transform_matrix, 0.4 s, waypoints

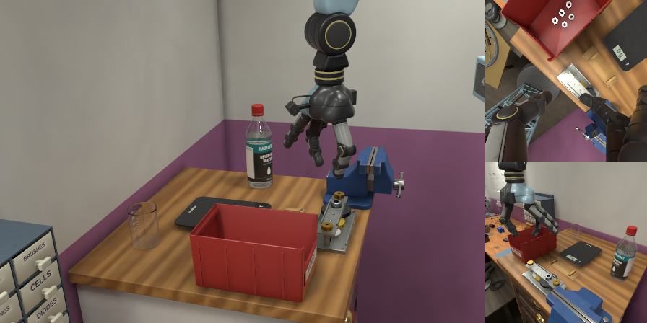R 456 -141 217, 0 0 -100, 45 -89 0, 51, tips 0 -38 176, 30 125 157, 0 36 178, -30 125 157. Camera 588 925 643, 5 -93 -36, -100 -3 -5
matrix: 0.894 0.448 -0.003 0.456 0.448 -0.894 -0.003 -0.141 -0.004 0.001 -1.000 0.217; gripper: 0.051; thumb: 0.000 -0.038 0.176; index: 0.030 0.125 0.157; middle: 0.000 0.036 0.178; ring: -0.030 0.125 0.157

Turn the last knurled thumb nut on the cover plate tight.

done
